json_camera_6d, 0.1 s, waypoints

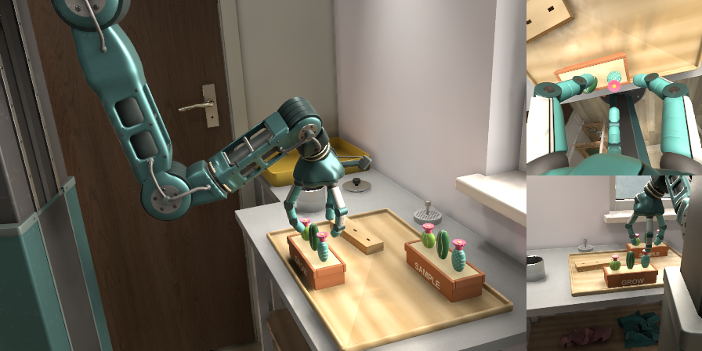R 118 96 1043, 9 94 34, -47 34 -81, 68, tips 0 -43 152, 35 20 153, -37 22 153. Base. Camera 595, -9 -94 -34
{"arm": {"position": [0.118, 0.096, 1.043], "rotation": [0.877, 0.083, -0.473, -0.471, 0.341, -0.813], "gripper": 0.068, "thumb": [0.000, -0.043, 0.152], "index": [0.035, 0.020, 0.153], "middle": [-0.037, 0.022, 0.153]}, "base": [0.000, 0.000, 0.000]}

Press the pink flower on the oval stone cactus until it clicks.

{"arm": {"position": [0.113, 0.045, 1.025], "rotation": [0.880, 0.085, -0.467, -0.467, 0.340, -0.816], "gripper": 0.075, "thumb": [0.000, -0.045, 0.152], "index": [0.040, 0.023, 0.153], "middle": [-0.041, 0.024, 0.153]}, "base": [0.000, 0.000, 0.001]}
